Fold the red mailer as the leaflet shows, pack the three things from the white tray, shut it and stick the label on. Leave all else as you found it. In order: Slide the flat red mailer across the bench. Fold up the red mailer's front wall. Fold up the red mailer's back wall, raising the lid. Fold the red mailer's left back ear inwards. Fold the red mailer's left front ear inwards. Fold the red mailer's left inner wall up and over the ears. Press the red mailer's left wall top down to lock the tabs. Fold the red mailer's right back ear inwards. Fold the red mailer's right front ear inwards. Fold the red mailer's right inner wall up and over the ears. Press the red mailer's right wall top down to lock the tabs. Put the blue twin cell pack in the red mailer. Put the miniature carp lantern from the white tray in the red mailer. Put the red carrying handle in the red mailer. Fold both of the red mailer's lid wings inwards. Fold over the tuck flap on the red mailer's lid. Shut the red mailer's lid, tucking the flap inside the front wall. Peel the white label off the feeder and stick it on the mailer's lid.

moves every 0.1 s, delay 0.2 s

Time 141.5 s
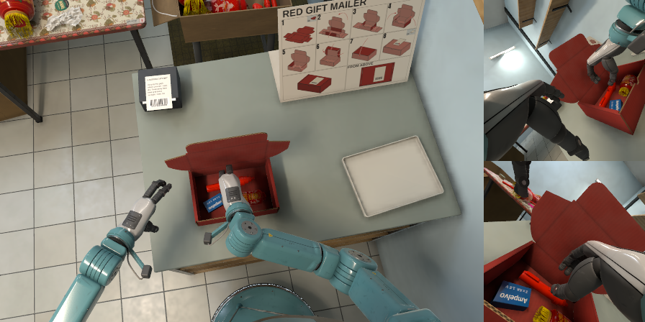C573 R487766313494594534485465593032t515524624i521570626m503570626e562748255 L443756296526591533473540412096t515512623i522394624m504394625e392723194

hold
hold
hold
hold
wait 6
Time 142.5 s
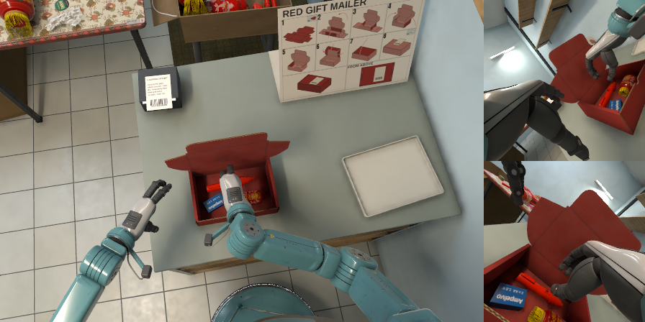C573 R487763312494594534485465593032t515524624i521570626m503570626e562748255 L443756296526591533473540412096t515512623i522394624m504394625e392723194

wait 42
R506496499502493499500t500495500i500504500m501504500 L501498500502506502500t500491502i500510502m500505500
R511492498503486497500t500490500i500510500m501510500 L503495500504511503500t500485502i500516502m500511500
R514491498504483497500t500488500i500512500m500512500 L503493501505513504500t500485501i500515501m500511500
R514491498504482497500 L503494501505513504500t500490500i500511500m500511500
R514491498504482497500 L502494501505513504500t500491500i500503500m500512500
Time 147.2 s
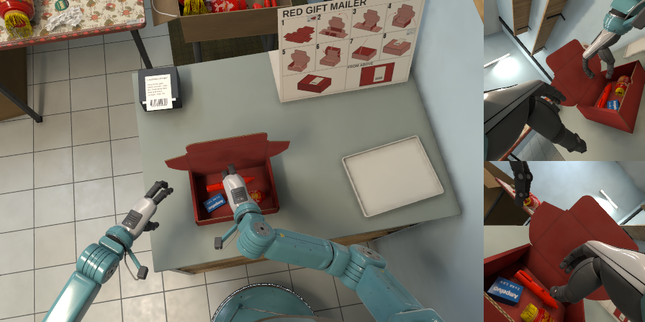C573 R490761312492593536472463588045t515517624i521577626m504577626e567748256 L444754296527590534463542417082t515501625i521407626m504402625e390720195

R514491498504483498500e535491511 L502494501504513504500t500497500i500504500m500511500
R514490498505483498500e535488512 L502494501504513504500t500497500i500504500m500505500
R514491498505483497500 L503494501505514503500t500498500m500503500
R513491498504483497500 L504494500505514503500
